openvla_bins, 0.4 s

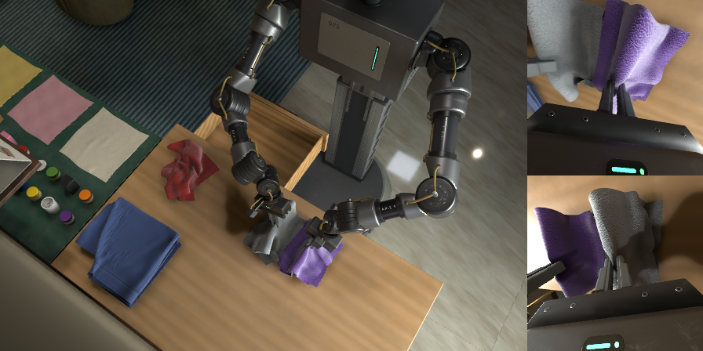R 44 158 1692, 16 69 70, -83 -30 48, 8. L 157 224 1655, -30 42 86, 78 62 -3, 8. Base. Camera 2482, -3 -45 -89

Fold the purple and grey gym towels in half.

135 117 101 124 147 116 12 120 108 106 146 119 135 13 128 128 128
